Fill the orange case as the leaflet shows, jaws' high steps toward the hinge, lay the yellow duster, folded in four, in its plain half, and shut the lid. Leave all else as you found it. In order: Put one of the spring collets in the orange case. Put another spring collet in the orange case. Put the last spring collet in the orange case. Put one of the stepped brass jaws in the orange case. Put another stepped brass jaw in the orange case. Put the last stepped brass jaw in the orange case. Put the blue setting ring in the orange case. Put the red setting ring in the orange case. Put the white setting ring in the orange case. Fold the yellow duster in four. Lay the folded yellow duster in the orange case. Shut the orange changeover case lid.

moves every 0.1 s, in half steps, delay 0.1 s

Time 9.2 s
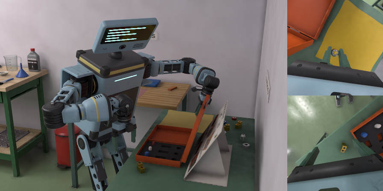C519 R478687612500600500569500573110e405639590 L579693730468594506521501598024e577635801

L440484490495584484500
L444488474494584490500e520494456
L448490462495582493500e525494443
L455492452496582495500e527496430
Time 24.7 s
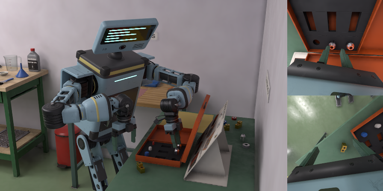C519 R478687612500600500569500573110e405639589 L545701644520597490545500589034e572641718

L517472621509446518503e549490588
L518468628505442521500e548494603
L519470631504440522500e544498617
L520472629503440521500e536498628
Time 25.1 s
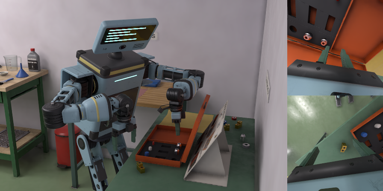C519 R478687612500600500569500573110e405639589 L549695671508600499504501600037e582639740

L521470625500440522504e527496642
L524470625496438525500e512494657
L529472620494438526503
L540472615491436527500
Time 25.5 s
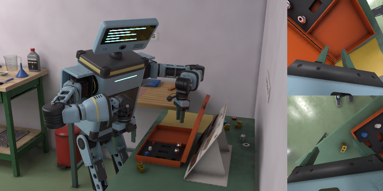C519 R478687612500600500569500573110e405639590 L555688698491599495459501591044e585638774

L554478606486436527500
L578482585480438526500
L601488558477442524503
L619496522478450520500
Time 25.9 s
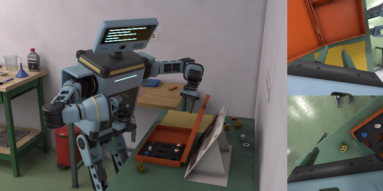C519 R478687612500600500569500573110e405639590 L571684717479594474423500563047e573635808

L628504491479458514500
L627514466484464510500
L622522450488468505500e529512452
L618528437492472503500
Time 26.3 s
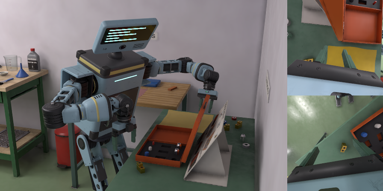C519 R478687612500600500569500573110e405639589 L599687711481588456408499539047e575637805

L614530430494474499500
L608534425496474498500
L605536421498476499500
L601534421498476499500
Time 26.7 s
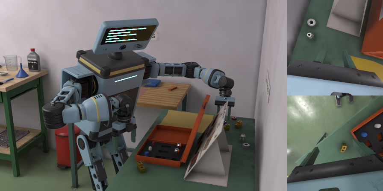C519 R478687612500600500569500573110e405639589 L623694696489586451402499521047e583642786

L594534427501478498500e518514386
L577530436501482498500e509508390
L561522446501486498500
L537514467502490496500
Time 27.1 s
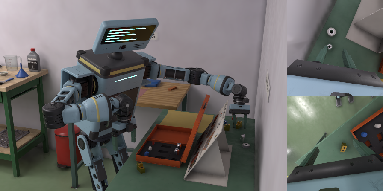C519 R478687612500600500569500573110e405639590 L640700683496586449400499507047e585645762

L513508484
hold
hold
hold
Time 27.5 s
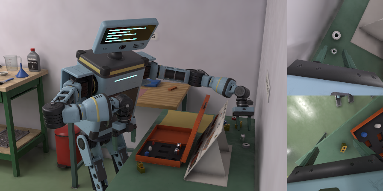C519 R478687612500600500569500573110e405639590 L642701681498586450400500505047e585645759

hold
L499520497
L497542496
L497552496499502502500
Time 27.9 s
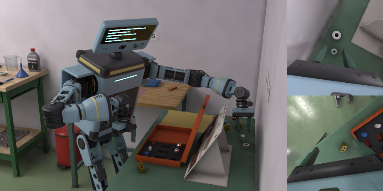C519 R478687612500600500569500573110e405639590 L642705681498587450400500505047e584647758

L497544496
L499526497
hold
L500500500
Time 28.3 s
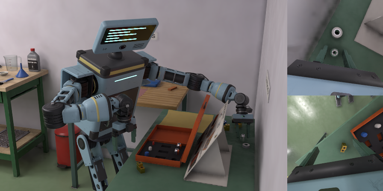C519 R478687612500600500569500573110e405639590 L641711680497586450400500506047e583650756

hold
L500502500500500500469
hold
L500500500
hold
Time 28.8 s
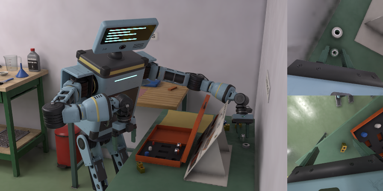C519 R478687612500600500569500573110e405639590 L641711680497586449400500506025e583650756

hold
hold
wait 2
L488472514503510499500
L470448532505526498500
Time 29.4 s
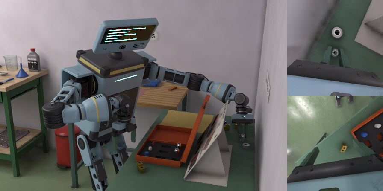C519 R478687612500600500569500573110e405639590 L640710681496587450400500509024e584650758

L443444563505552498500
L416456590508574497500e504472585
L407460603509584496500e500470588
L407462603512586495500
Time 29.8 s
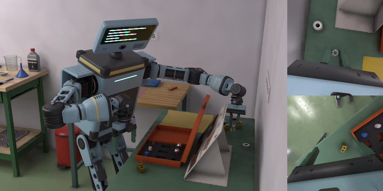C519 R478687612500600500569500573110e405639589 L625699698477590462416501554024e584643775

L407466599511586492500
L411466591509588491500
L412470585508588488500
L414474575505586485500
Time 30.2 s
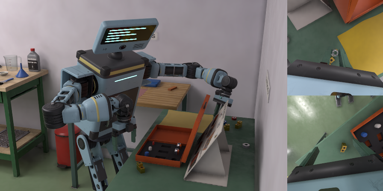C519 R478687612500600500569500573110e405639589 L606692718468594487465501594024e581639791

L415478562504586484500
L416480545502586483500e484482539
L417482523499586484500e490484524
L419484504497584485500e496490507
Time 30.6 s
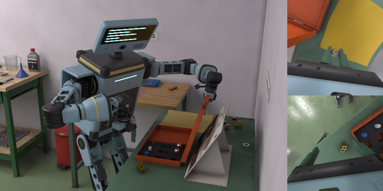C519 R478687612500600500569500573110e405639590 L588688728479598505527500596024e578636800

L421490484495584488500
L424492468493586492500
L430494453496586495500
L433496441498586499500
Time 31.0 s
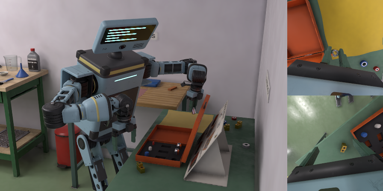C519 R478687612500600500569500573110e405639590 L572686722492599511580500560024e580637793

L440498429500584500500e529504400
L443500422504584502500e525502385
L450502414506584501500e517502374
L458504407506584501500e506486369
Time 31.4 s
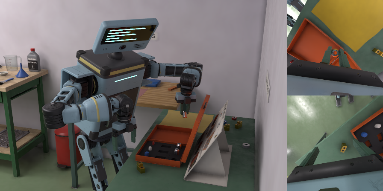C519 R478687612500600500569500573110e405639589 L559686705500599516600500500024e586638769

L465508401509584500500e497462366
L470510400511584497500e483462366
L473510394510584494500e472470371
L475512391509584491500e460468376
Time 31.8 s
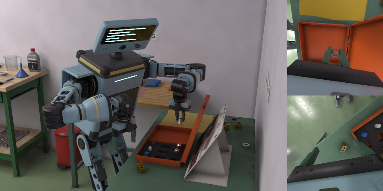C519 R478687612500600500569500573110e405639589 L552688683514597520580501440024e582630740

L480514389508584488500e453476386
L482512385505584487500e448486399
L481516383504584488500e446496412
L480516380502584487500e445498423
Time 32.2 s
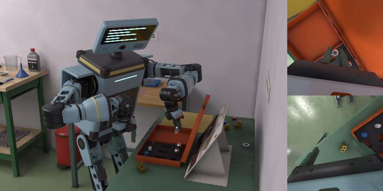C519 R478687612500600500569500573110e405639589 L548691658534594511529501404024e571627716

L479518379499584484500e447502432
L480520377495584484500e452514444
L479526379494582486500e459524457
L480532389493574487500e464524466
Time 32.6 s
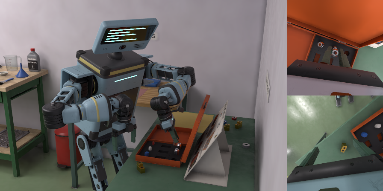C519 R478687612500600500569500573110e405639589 L543696632544589486467501406024e559629703

L485544427493548492500
L495548466495524497500
L498536490
hold
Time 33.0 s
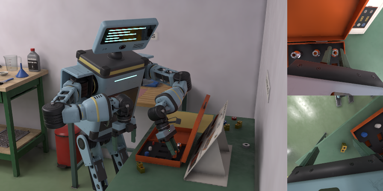C519 R478687612500600500569500573110e405639589 L540705621542587473446500416024e556635700

hold
hold
L502500501500500500500
hold
hold
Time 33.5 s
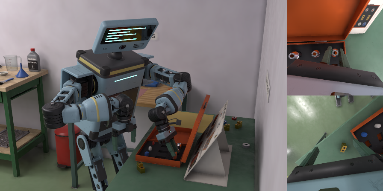C519 R478687612500600500569500573110e405639590 L541705621542587473446500416024e556635700

hold
L500500500
L500504500
L500508500
L500510500
L500510500
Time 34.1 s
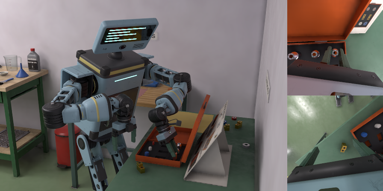C519 R478687612500600500569500573110e405639590 L541706621542587473446500416024e556636700

L500510500
L500510500
L500510500
L500510500
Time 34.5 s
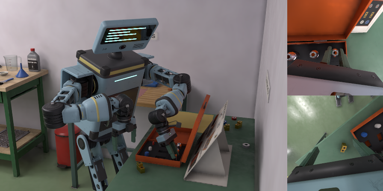C519 R478687612500600500569500573110e405639590 L541708621542587473446500416024e555637700

L500510500
L500508500
hold
hold
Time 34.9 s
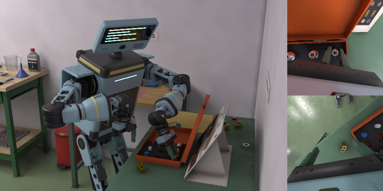C519 R478687612500600500569500573110e405639590 L541709621543586473446500416024e555638700

L501500498500500500500
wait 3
L500500500
hold
hold
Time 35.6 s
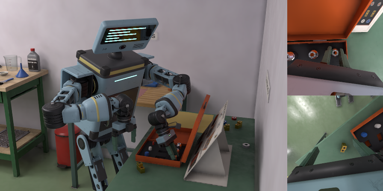C519 R478687612500600500569500573110e405639590 L541709621543586472446500416024e555638700

hold
L500500500500500500510
hold
hold
hold
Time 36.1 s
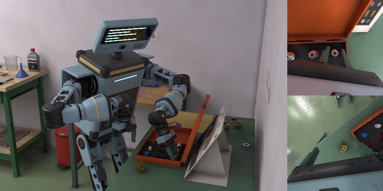C519 R478687612500600500569500573110e405639590 L541709621543586472446500416034e555638700

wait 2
L500474500
L502452505502496501500
L507458535504480506500
L511480571505462512500
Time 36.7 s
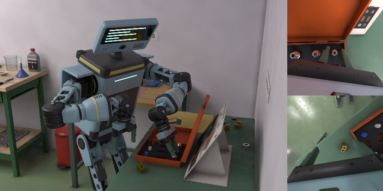C519 R478687612500600500569500573110e405639590 L541702624542587476451500413034e557634701

L520486602507442517500
L523484622507430522503e554494557
L521484630506424523500
L520484632503422524500
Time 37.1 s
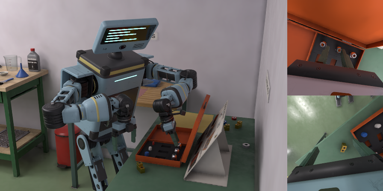C519 R478687612500600500569500573110e405639590 L546699649535594498498499400037e569633713

L520486632499422524500
L520486629495422522503
L520486627492420521500e553506630
L521488625489420521500e544502643
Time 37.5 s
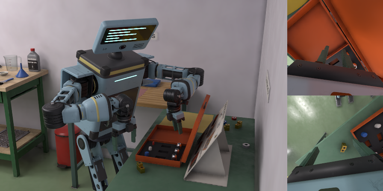C519 R478687612500600500569500573110e405639590 L550696676516598509553499415040e582636738

L526488621486420518500
L532490617486422515503
L542490611486420511500
L552496605487420509500
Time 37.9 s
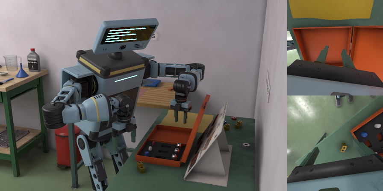C519 R478687612500600500569500573110e405639589 L558693702501600501592499460043e585636774

L567500593488420505500
L584504581490420502500
L601510570496420500500
L612514557502422501500
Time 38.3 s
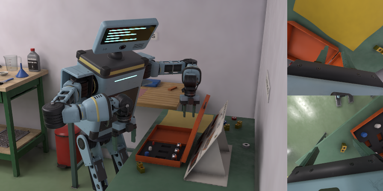C519 R478687612500600500569500573110e405639589 L576694720501600493598501520043e577636801

L618518542508422502500e492494516
L620518530512420506500
L617518513515422510500
L609518497515424514500
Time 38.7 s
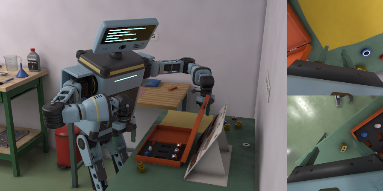C519 R478687612500600500569500573110e405639589 L601698727497600501570501572043e578636800

L595516486513432518500
L585514478511440519500
L576512474509446518500
L568512472507450517500
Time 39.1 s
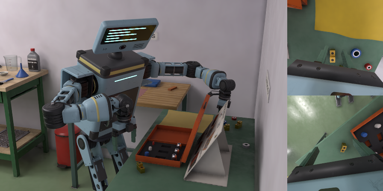C519 R478687612500600500569500573110e405639589 L621701724481598505528501596043e584639782

L549510475504462513500
L522504487
L505500496500498500500e501494489
Le500492500
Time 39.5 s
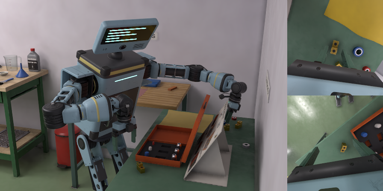C519 R478687612500600500569500573110e405639590 L627702721474597503511500599043e585640772

hold
hold
hold
hold
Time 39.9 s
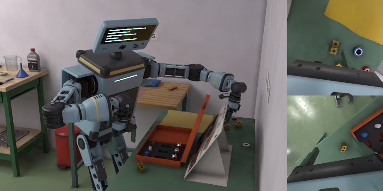C519 R478687612500600500569500573110e405639590 L627702721475597503512500599043e585639773

L498520499500502500500
L498540499499504502500
L498548499501506503500
L501540498500506500500
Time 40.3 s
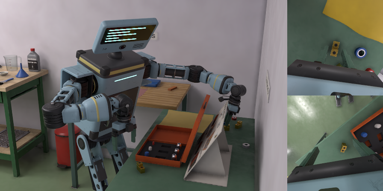C519 R478687612500600500569500573110e405639590 L627709721474596503514500599043e585642771

L501524498
L500508500
hold
hold
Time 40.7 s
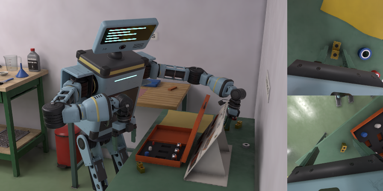C519 R478687612500600500569500573110e405639590 L627712721474597504516500599043e585644770

L499500502500500500470
hold
hold
hold
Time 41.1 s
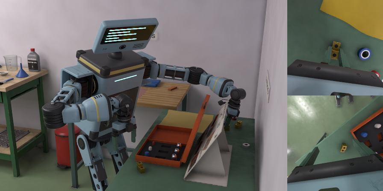C519 R478687612500600500569500573110e405639590 L627712721474597504516500599022e585644770

hold
hold
L489474503501500498500
L476450508501502494500
L456444516497504489500
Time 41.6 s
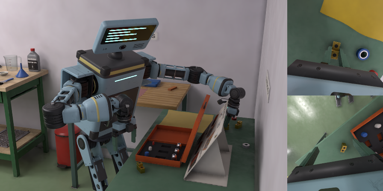C519 R478687612500600500569500573110e405639590 L624707721477597504516499599022e584641775

L437454522496504487500
L429460524497504485500e479474586
L418460523497504483500e473474583
L409462525497506480500e470480581
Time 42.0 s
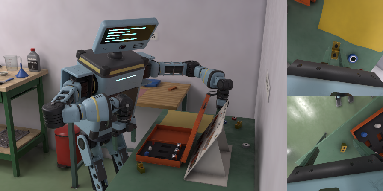C519 R478687612500600500569500573110e405638590 L609698726489599502520500598022e580636794

L398468520495508479500e468486571
L390470513495508479500
L388474490496508482500
L388486465497508487500
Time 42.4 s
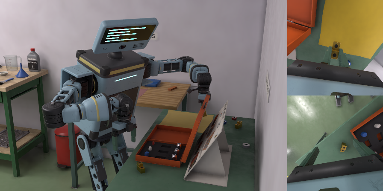C519 R478687612500600500569500573110e405639590 L586692729505600498525500597022e574634806

L398492437500508496500
L410498416502506505500e545504404
L419502403503502511500
L426502399504500513500
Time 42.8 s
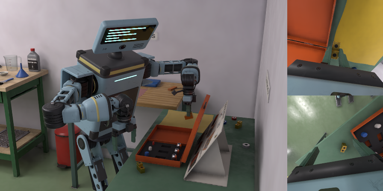C519 R478687612500600500569500573110e405639589 L566691712504600499529500596022e582635788

L429504397503500515500
L433506394503500515500e513510370
L436506393504502518500e501510370
L436508391504502518500e489514376
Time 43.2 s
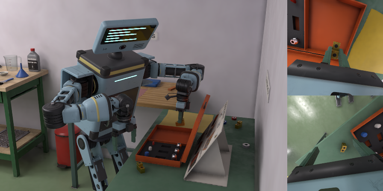C519 R478687612500600500569500573110e405639589 L551693689492600503529499596022e585638759

L436512391504500518500e479520379
L438514392504500518500e470520383
L442522398503502515500e464524394
L448530408503502513500e460526408
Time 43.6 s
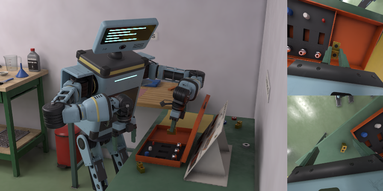C519 R478687612500600500569500573110e405639589 L537697666480598507530499595022e579643733

L466540440502500510500e469528442
L485546472
L499534493
hold
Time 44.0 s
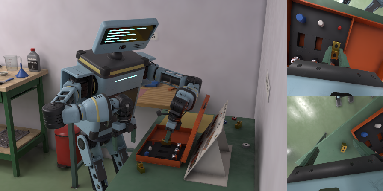C519 R478687612500600500569500573110e405639589 L532705657475597508530499595022e574648725

hold
hold
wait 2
L500500500
L500504500
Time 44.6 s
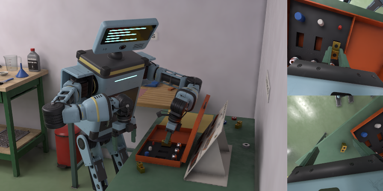C519 R478687612500600500569500573110e405639589 L532706657476597508530500595022e574648725

L497508501
L500508500
L500504500
L500504500
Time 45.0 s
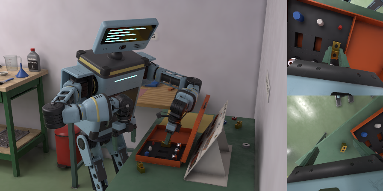C519 R478687612500600500569500573110e405639589 L532707657476597508530499595022e574649725

L500504500
L500506500
L500508500
L500510500
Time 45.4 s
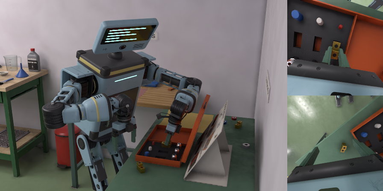C519 R478687612500600500569500573110e405639589 L532709657476597508530499595022e574650725

L500510500
L500510500
L500508500
L500498500
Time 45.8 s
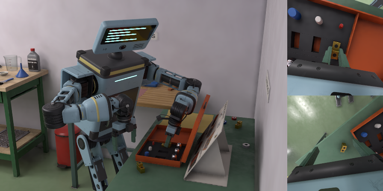C519 R478687612500600500569500573110e405639589 L532711658476597508530500595022e574651725

hold
hold
hold
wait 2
L500500500500500500510
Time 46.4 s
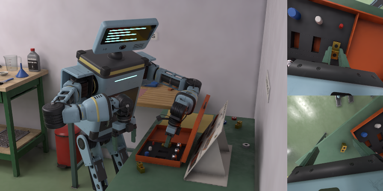C519 R478687612500600500569500573110e405639589 L532711658476597508530500595022e574651725

L500500500500500500509
hold
hold
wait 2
L500468500
